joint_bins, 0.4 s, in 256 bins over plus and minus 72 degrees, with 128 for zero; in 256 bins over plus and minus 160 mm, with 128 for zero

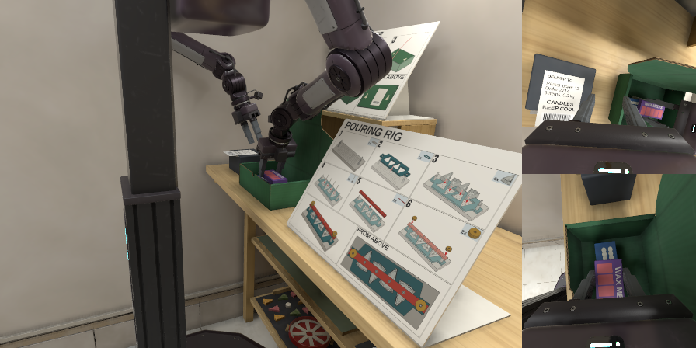R joints 33 8 -90 81 -37 -36 -138, 273 166 67, 2 43 -90, 100 -4 0, 49. L joints -53 56 16 116 -43 -18 -91, 292 336 141, 30 -26 -92, 15 -94 32, 50. Torso joints 934. Base. Camera -177 -745 357, 40 87 -28, 91 -41 3

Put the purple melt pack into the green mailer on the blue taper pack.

128 127 127 124 130 130 126 144 128 128 128 128 128 128 128 117 128 128 128 128
